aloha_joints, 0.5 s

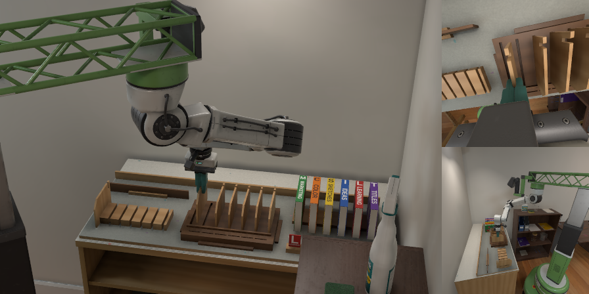R joints 5 70 -117 121 58 -78 71, 579 321 140, 0 0 -100, 79 -61 0, 5. Torso joints 590. Base. Camera -151 -1291 1260, 39 79 -48, 89 -45 0
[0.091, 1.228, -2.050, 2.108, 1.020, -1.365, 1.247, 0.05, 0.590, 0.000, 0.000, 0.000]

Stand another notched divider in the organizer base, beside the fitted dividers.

[0.121, 1.223, -2.070, 2.078, 1.009, -1.340, 1.202, 0.00, 0.590, 0.000, 0.000, 0.000]
